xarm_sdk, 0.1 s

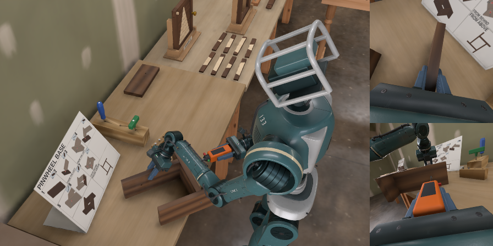R 321 -127 854, 70 71 -1, 71 -70 1, 42. L 548 110 890, 40 42 -82, 73 -68 1, 22. Base. Camera 7 1010 2240, 27 -65 -71, -93 -36 -2
right.set_servo_cartesian([320.9, -127.4, 854.0, 112.2, -89.1, 113.2])
right.set_gripper_position(322)
left.set_servo_cartesian([548.3, 110.0, 889.8, 179.5, -35.2, 47.2])
left.set_gripper_position(167)
base.move(0.0, 0.0, 0.0)

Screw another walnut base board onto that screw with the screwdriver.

right.set_servo_cartesian([330.2, -118.7, 856.1, 189.9, -89.5, 35.1])
right.set_gripper_position(245)
left.set_servo_cartesian([541.9, 101.9, 883.9, 178.6, -33.8, 46.7])
left.set_gripper_position(6)
base.move(0.0, -0.1, 0.0)
